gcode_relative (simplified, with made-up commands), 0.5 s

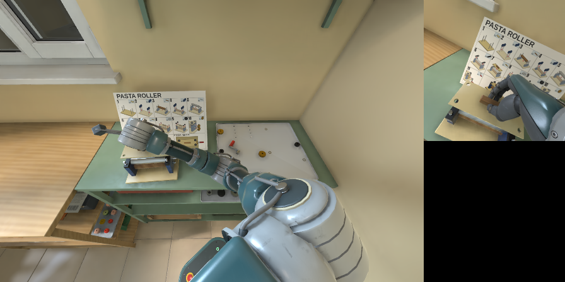R 569 -58 153, 16 24 -96, 82 -57 0, 9, tips 16 35 124, 24 58 125, 7 59 125, -10 43 56, -22 42 51. Base. Head -39 50. Camera 114 -51 618, 50 -40 -77, -63 -78 0

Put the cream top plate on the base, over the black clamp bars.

G91 G1 X-4.3 Y3.8 Z-1.5 A0.0 B0.0 C0.0 S0.0
